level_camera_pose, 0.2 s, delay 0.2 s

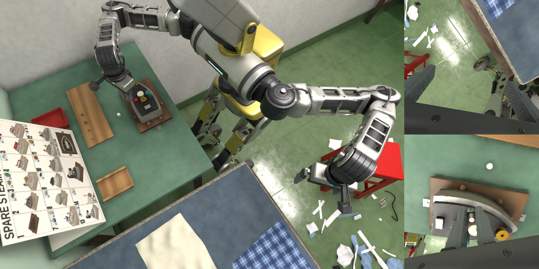R -300 731 515, -1 100 0, -80 -1 60, 14. L 347 717 162, 0 100 0, -95 0 30, 110. Base. Camera 863, -1 90 43, 100 1 0
R425683379499600500420499560014 L587679290500600500405500530110 B500500500

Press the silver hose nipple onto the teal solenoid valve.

R441680388500600500420500560000
